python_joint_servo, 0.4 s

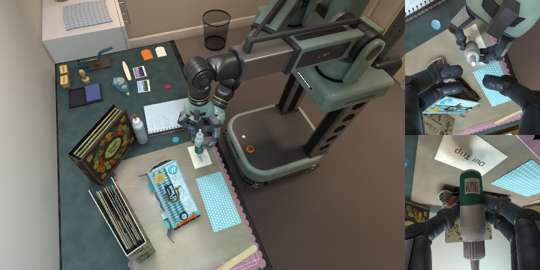R joints -36 77 91 1 -29 -91, 597 236 95, 60 45 -67, -60 80 0, 26, tips 0 -23 145, 12 21 147, -12 19 146. L joints 8 97 143 0 -97 -37, 603 245 197, 0 0 -100, -87 50 0, 24, tips 0 21 129, 12 -20 131, -12 -20 131. Torso joints 599. Camera 748 688 875, -18 -51 -84, -95 32 1
right.servo_j([-0.635, 1.351, 0.091, 0.018, -0.510, -1.594])
right.gripper.move(0.026)
right.move_thumb(0.000, -0.023, 0.145)
right.move_index(0.012, 0.021, 0.147)
right.move_middle(-0.012, 0.019, 0.146)
left.servo_j([0.134, 1.700, 0.143, -0.001, -1.701, -0.653])
left.gripper.move(0.024)
left.move_thumb(0.000, 0.021, 0.129)
left.move_index(0.012, -0.020, 0.131)
left.move_middle(-0.012, -0.020, 0.131)
torso.move(0.599)

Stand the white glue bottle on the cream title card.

right.servo_j([-0.640, 1.351, 0.092, 0.008, -0.508, -1.579])
right.gripper.move(0.011)
right.move_thumb(0.000, -0.007, 0.139)
right.move_index(0.012, 0.007, 0.142)
right.move_middle(-0.012, 0.007, 0.142)
left.servo_j([0.132, 1.698, 0.143, 0.000, -1.697, -0.659])
